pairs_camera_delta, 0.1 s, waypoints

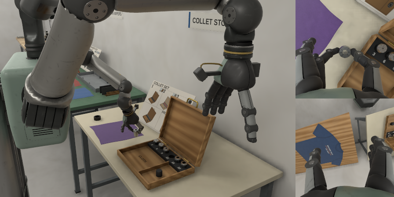R 192 51 627, 0 94 34, -32 -32 89, 126, tips 0 -75 145, 23 74 147, 0 74 147, -23 74 147. L -69 187 1567, 22 72 65, 86 17 -48, 26, tips 0 23 144, 23 -78 145, 0 -20 146, -23 -81 144. Base. Camera 788, -1 -94 -34

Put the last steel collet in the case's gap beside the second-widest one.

R: position x=+0 y=+0 z=+0 rotation rx=+0.1 ry=+0.0 rz=+0.0 | L: position x=+18 y=+0 z=-39 rotation rx=+0.1 ry=-0.8 rz=-0.1 grip=-14 thumb thumb_x=+0 thumb_y=-14 thumb_z=-5 index index_x=+0 index_y=+1 index_z=+0 middle middle_x=+0 middle_y=+19 middle_z=-8 ring ring_x=+0 ring_y=+1 ring_z=+0 | base forward=+0 left=+0 turn_left=+0.0
